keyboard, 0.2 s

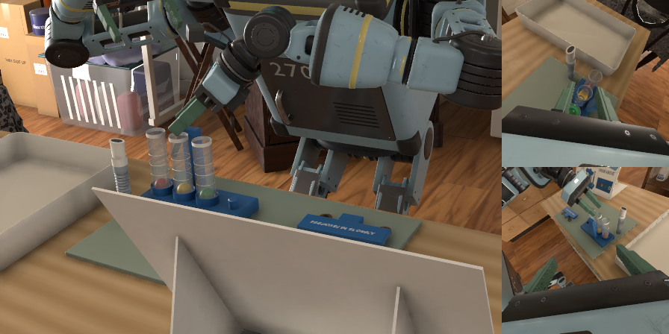R -213 399 1467, 41 60 -69, -87 2 -50, 110. L -142 491 1233, -72 69 11, 15 0 99, 38. Camera 657, -3 42 91, 100 6 0

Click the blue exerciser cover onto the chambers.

L> d29 r3 s14 e2
